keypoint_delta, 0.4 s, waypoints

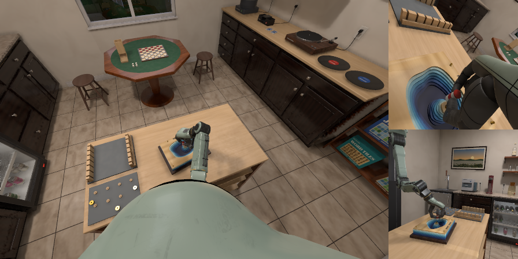R -72 863 516, -1 100 0, -85 -1 53, 4, tips 23 39 128, 25 69 131, 8 54 76, -13 52 67. Base. Camera 954, 0 81 59, 100 0 0

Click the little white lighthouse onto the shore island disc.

R510504505498499504506499499t502510496i502491495m500500500r500500500 B500500500
